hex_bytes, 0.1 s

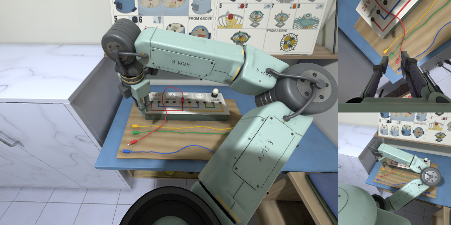R -104 338 361, -3 97 22, 70 18 -69, 32. Base. Camera 1347, 0 72 70, 100 0 0

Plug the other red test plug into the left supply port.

7438098CA79C7818B7BC5800800800
